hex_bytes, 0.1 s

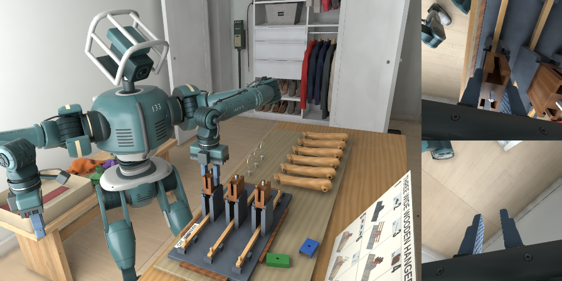R -459 508 669, 0 100 -1, 47 -1 -89, 26. L -28 525 899, 0 100 0, 88 -1 -47, 27. Base. Camera 678, -2 40 92, 100 6 0

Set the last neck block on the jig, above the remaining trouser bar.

800800800800800800C4080080180E800800800FFF800800800
